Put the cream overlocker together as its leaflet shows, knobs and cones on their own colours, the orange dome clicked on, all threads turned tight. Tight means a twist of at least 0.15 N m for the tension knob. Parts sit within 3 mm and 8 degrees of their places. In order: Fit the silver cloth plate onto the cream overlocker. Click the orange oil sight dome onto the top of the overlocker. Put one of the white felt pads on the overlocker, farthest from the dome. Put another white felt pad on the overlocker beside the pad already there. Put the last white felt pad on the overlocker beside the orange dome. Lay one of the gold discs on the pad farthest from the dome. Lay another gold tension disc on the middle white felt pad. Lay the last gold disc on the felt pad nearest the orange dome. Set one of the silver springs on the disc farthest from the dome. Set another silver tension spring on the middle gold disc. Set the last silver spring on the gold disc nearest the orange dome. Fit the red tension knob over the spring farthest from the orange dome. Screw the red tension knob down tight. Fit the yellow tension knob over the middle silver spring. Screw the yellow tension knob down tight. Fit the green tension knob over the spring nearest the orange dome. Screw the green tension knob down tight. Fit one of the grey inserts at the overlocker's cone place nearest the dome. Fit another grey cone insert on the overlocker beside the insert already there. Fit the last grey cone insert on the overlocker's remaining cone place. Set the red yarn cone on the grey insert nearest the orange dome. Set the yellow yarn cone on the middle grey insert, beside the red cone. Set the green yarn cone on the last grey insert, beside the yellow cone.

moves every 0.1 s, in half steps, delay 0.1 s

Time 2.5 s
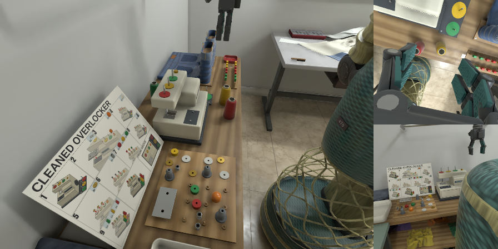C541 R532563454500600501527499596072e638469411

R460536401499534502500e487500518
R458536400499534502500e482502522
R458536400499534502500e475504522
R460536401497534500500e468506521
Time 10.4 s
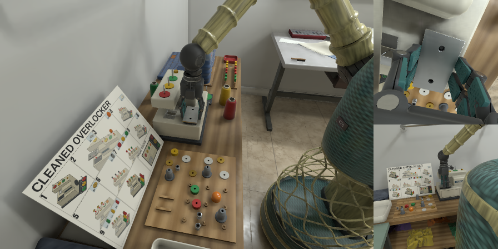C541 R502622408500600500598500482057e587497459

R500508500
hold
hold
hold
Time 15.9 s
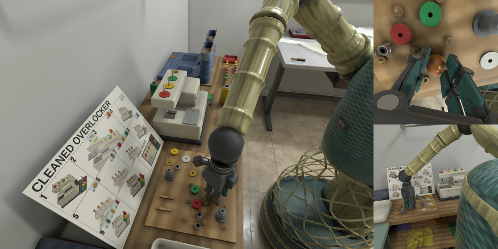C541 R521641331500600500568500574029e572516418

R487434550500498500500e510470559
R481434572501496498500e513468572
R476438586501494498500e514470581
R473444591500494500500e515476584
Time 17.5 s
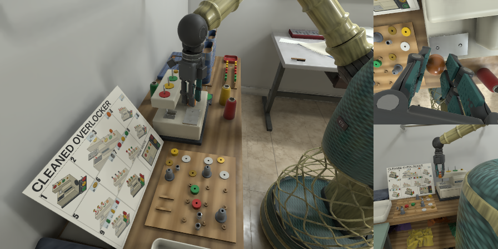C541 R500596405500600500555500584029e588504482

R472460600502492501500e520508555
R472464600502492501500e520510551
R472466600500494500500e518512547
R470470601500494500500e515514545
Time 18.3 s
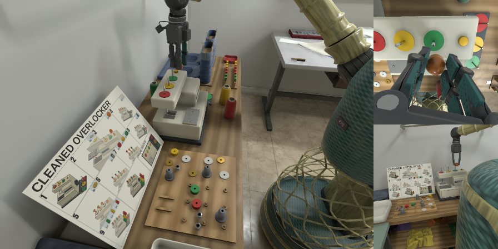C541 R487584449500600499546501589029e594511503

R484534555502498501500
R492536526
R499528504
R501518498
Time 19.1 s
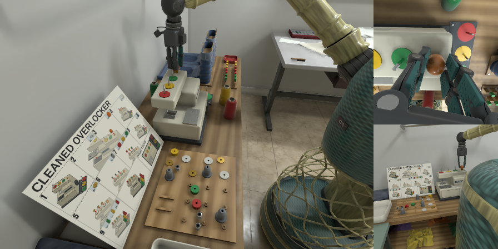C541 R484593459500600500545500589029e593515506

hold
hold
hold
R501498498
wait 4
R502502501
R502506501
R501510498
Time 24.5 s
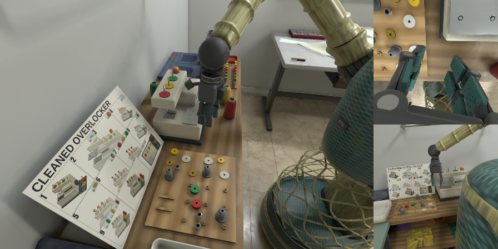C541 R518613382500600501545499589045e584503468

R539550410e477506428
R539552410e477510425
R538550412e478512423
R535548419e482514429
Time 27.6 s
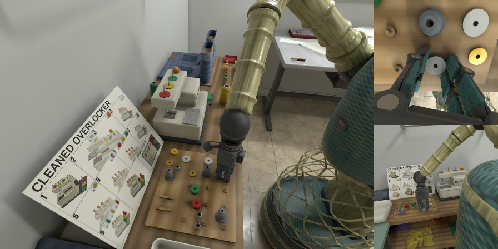C541 R531647353500600500545500589031e572513437

R501490498
R501472498
R498448503e512482521
R491428509e518476534
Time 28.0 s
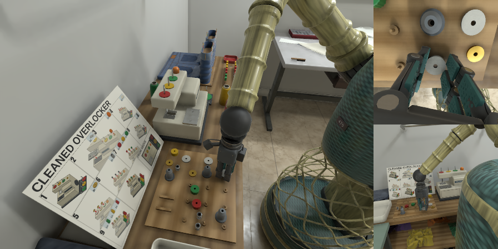C541 R531641353500600500545500589031e573511439

R482414519e522472542
R470408533e524472549
R459410545e523478555
R448416554e519486557
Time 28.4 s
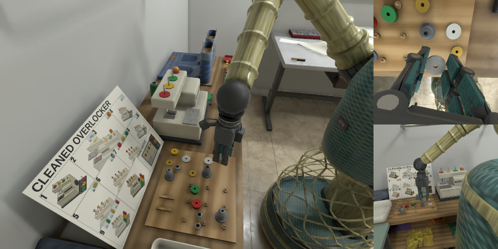C541 R525622359500600500545500589031e578505449

R443426560e513494555
R440432565e510498551
R437438568e508500547
R436442570e506504543
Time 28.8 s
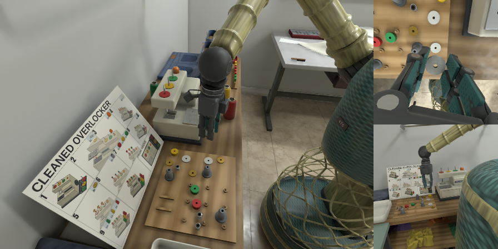C541 R512607373500600500545500589031e581504461

R436444570e504506539
R435446572e502508536
R432448572e500510532
R432450572e497512525
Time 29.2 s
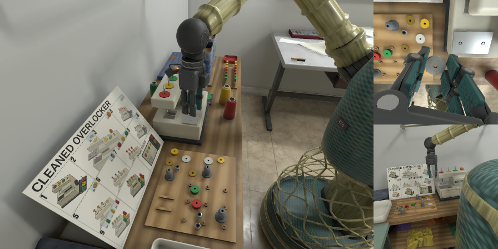C541 R498595389500600499545500589031e581506469

R432450572e497512522
R434452573e495514518
R435460572e490516515
R437470568e488520511
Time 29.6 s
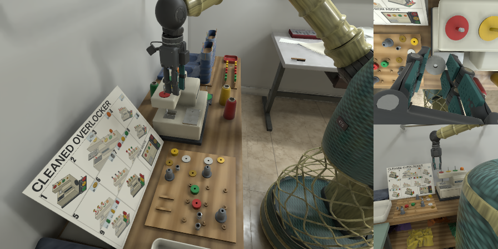C541 R483585404500600499545500589031e580510474

R450486553e487518508
R470506533
R485514514
R495516504
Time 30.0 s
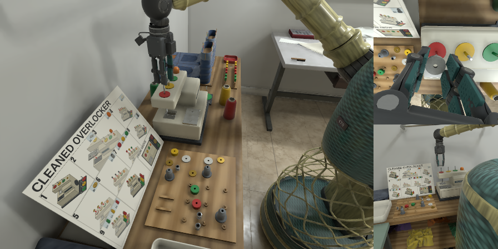C541 R476585412500600500545500589031e577513475

R500510500
hold
R501500498
hold
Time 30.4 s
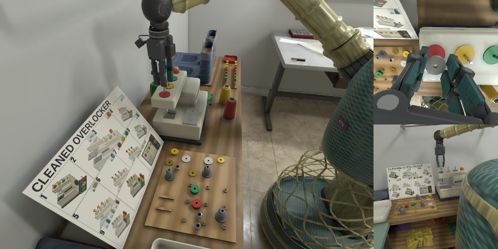C541 R476586413500600500545500589031e577513475

hold
R500504500
R498508499
R498510499
R501512498
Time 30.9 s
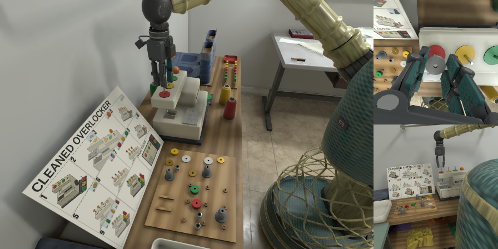C541 R475587413500600500545500589031e577514475

R501520498
R500526500
R500534500
R500534500e493514507
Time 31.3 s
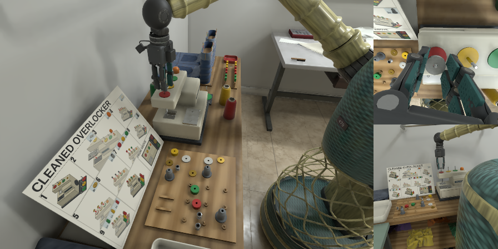C541 R475592412500600500545500589031e576515475

R502528501e493514507
R500522500
R501512498
hold
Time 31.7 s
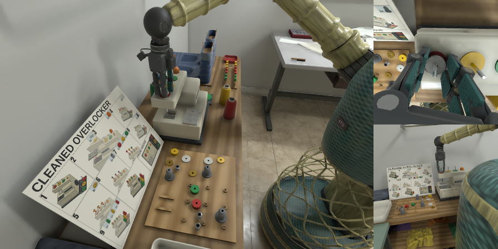C541 R475598413500600500545500589031e575517476

hold
hold
R500500500500500500514
hold
hold
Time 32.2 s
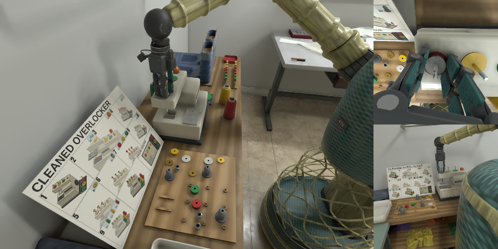C541 R475598412500600500545500589041e575517476

hold
R501488498
R500470500
R501452498
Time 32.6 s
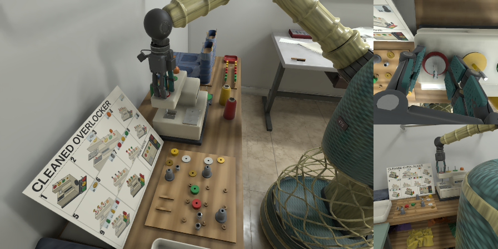C541 R475596413500600500545500589045e575516476

R502440497e509484494
R508442481e510482490
R519458459e509480480
R533480433e507478469
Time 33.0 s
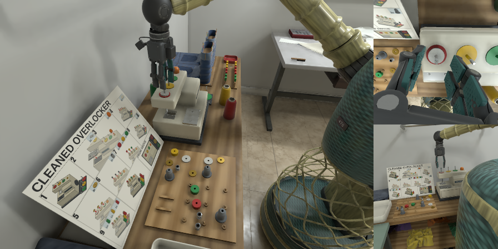C541 R477585410500600500545500589045e578512473

R542498412e505480462
R546514403e500484458
R548528404e497488456
R544544409e493496458
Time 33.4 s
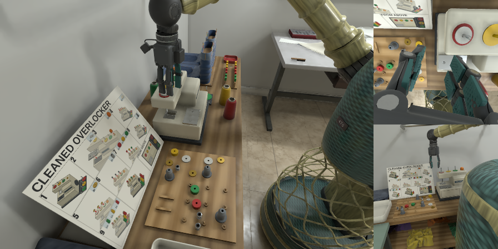C541 R486586392500600500545500589045e578508464

R541562421e488506462
R532580437e481514467
R523594453e477522474
R518602464e472530478
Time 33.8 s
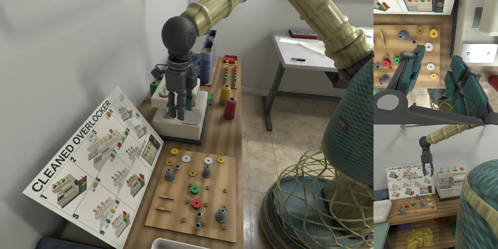C541 R494600376500600500545500589045e575511457

R513608475e471536482
R509606484e472538485
R506600492e473538486
R502582497e477532491
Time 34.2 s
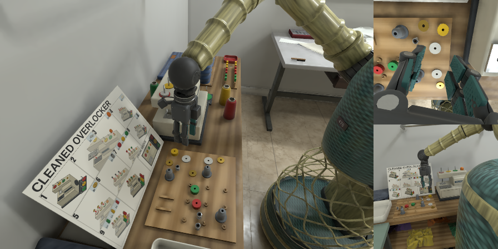C541 R496623371500600500545500589045e569519453

R501558498e483524493
R500534500e491514496
hold
hold
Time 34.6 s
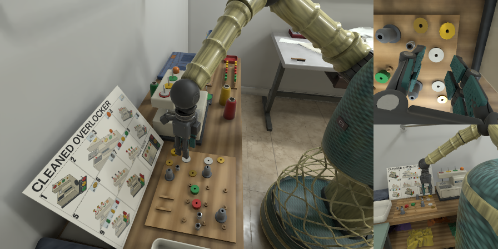C541 R496634371500600500545500589045e566522452

hold
hold
R502520501
R502540501
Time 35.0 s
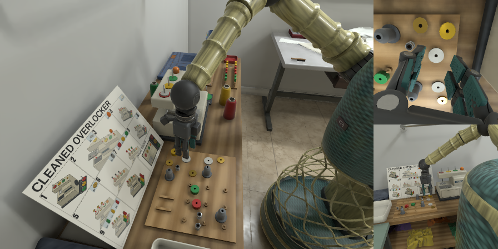C541 R496634371500600500545500589045e566523452

R503550500
R500544500e488522496
R502534501e488520499
R500524503e493514500
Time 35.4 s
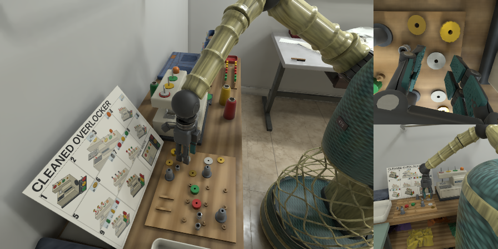C541 R496644371500600500545500589045e563527450

R500510500
hold
hold
R500500500
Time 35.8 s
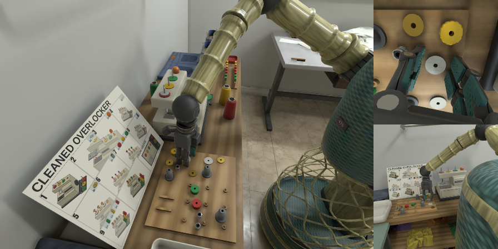C541 R496647371500600500545500589045e563528450

R500500500500500500483
hold
hold
hold
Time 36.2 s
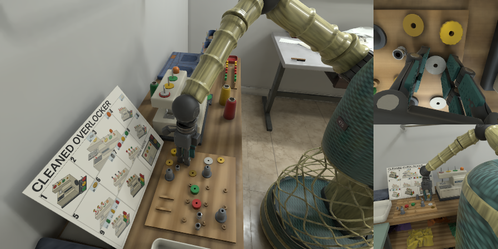C541 R496647371500600500545500589031e563528450

R500496500
R500482500
R500460500
R500432500e516470511
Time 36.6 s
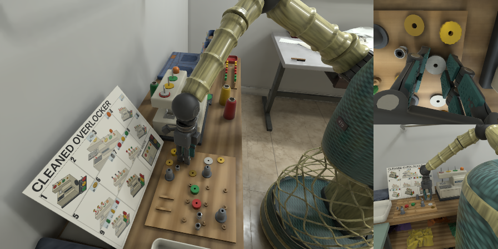C541 R496643371500600500545500589031e564526451

R499412504e523464516
R497396508e529458518
R496390512e531458519
R493386520e530458523
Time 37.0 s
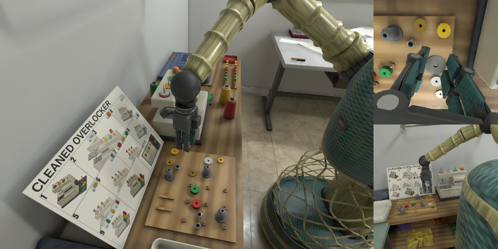C541 R496621373500600500545500589031e570517455

R490390528e530462526
R487394540e530468531
R483400552e529472535
R479414568e525480542
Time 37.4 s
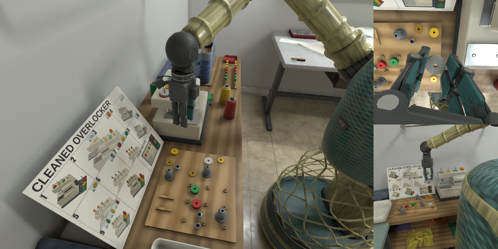C541 R493599381500600500545500589031e577509462

R474426582e523486548
R471448594e518496551
R468464602e515502555
R469476607e513508555
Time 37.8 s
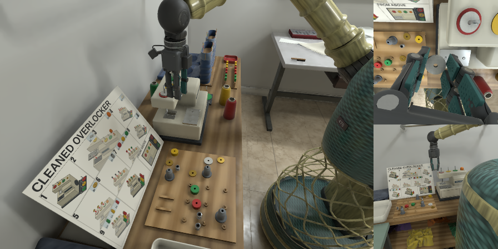C541 R487586401500600499545500589031e581508473

R467480609e510512551
R469488603e508514547
R472494593e506514541
R480502567e502512528
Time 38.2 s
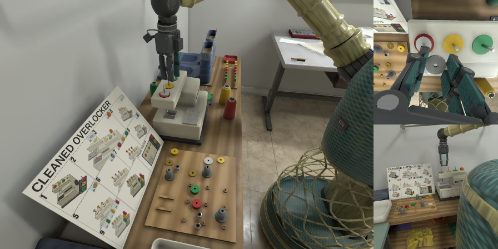C541 R480583423500600499545500589031e583511484

R487510540e499510516
R494514515e497506508
R498512503
R501508498
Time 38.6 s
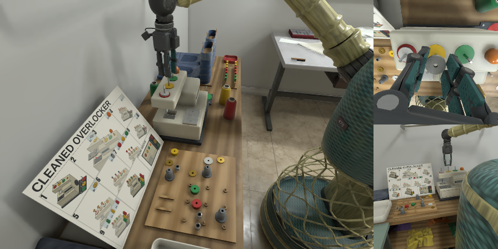C541 R478586428500600500545500589031e582513486

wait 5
R501498498
hold
hold
hold
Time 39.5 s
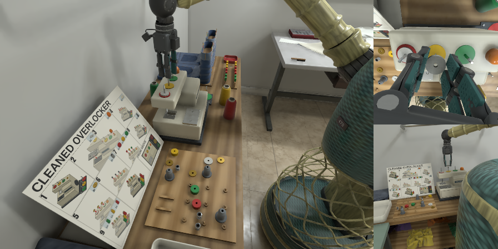C541 R479586428500600500545500589031e582512486

R500504500
R500508500
R500510500
R501512498
R501520498
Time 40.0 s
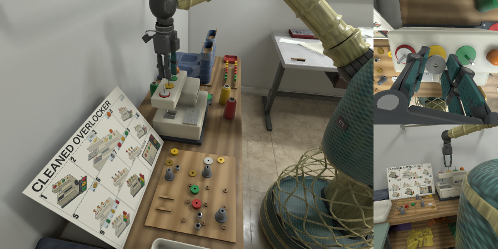C541 R478588428500600500545500589031e582513486

R500528500
R500532500
R500534500e493514507
R501528498
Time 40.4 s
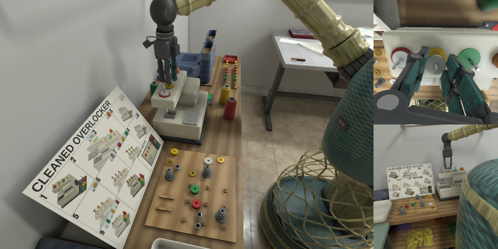C541 R478594428500600500545500589031e581515487

R500522500
hold
R501504498
hold
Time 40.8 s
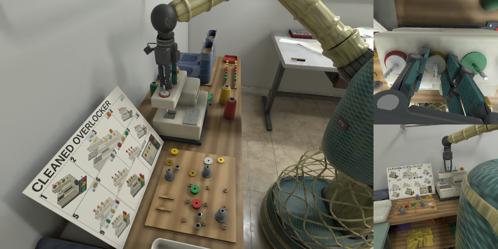C541 R478598428500600500545500589031e580516487

hold
R500500500500500500514
hold
hold
